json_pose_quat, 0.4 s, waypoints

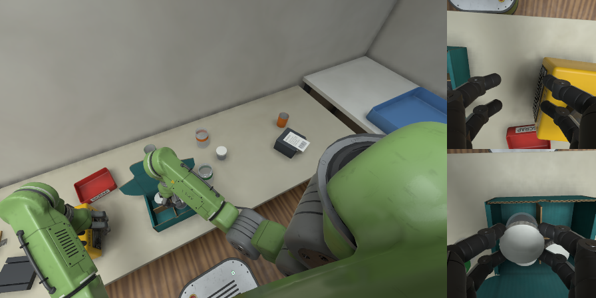R 437 -24 136, 0 -1 -100, 3 100 -1, 36, tips 19 -25 146, 18 27 146, -18 28 146, -18 -27 146. L 432 260 191, 0 0 -100, 0 100 0, 49, tips 19 32 147, 18 -33 147, -18 -33 147, -18 33 147. Base. Camera 96 -35 854, 52 -29 -81, -48 -88 0
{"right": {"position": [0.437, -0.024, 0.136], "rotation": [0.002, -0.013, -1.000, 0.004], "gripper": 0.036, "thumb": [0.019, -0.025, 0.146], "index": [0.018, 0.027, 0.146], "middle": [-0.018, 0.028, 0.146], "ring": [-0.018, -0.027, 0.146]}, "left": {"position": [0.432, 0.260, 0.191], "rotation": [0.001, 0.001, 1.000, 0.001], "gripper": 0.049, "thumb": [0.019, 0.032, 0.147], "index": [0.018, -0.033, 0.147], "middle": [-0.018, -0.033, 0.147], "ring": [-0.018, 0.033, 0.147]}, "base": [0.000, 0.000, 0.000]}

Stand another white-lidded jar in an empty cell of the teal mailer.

{"right": {"position": [0.438, -0.022, 0.087], "rotation": [-0.001, -0.014, -1.000, 0.002], "gripper": 0.021, "thumb": [0.019, -0.014, 0.143], "index": [0.018, 0.011, 0.142], "middle": [-0.018, 0.010, 0.142], "ring": [-0.018, -0.011, 0.142]}, "left": {"rotation": [0.000, 0.001, 1.000, 0.001]}}
